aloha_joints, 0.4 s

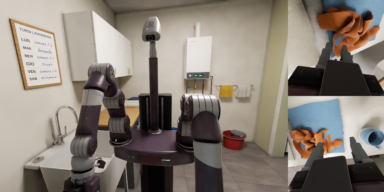R joints 0 18 8 124 -1 13 1, 441 -187 1043, 28 0 -96, 0 -100 0, 69. L joints -2 31 37 89 50 36 -60, 432 77 925, -5 -45 -89, -28 -85 45, 28. Torso joints 773. Base. Camera 714 70 1484, -97 -17 -19, -16 99 -3
[-0.028, 0.541, 0.649, 1.547, 0.874, 0.635, -1.046, 0.30, -0.008, 0.313, 0.146, 2.157, -0.019, 0.235, 0.025, 0.73, 0.773, 0.000, 0.000, 0.000]

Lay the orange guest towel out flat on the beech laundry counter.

[-0.023, 0.558, 0.661, 1.526, 0.898, 0.658, -1.087, 0.30, -0.008, 0.314, 0.146, 2.157, -0.018, 0.235, 0.023, 0.73, 0.773, 0.000, 0.000, 0.000]
